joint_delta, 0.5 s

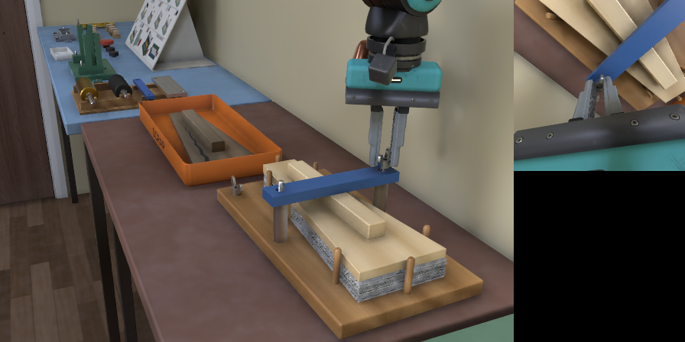R joints -16 13 92 0 76 -48, 749 202 110, -1 0 -100, -90 43 1, 14. Camera 389 -408 389, 27 88 -40, 96 -29 0

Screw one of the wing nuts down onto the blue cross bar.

R499500501499499508537
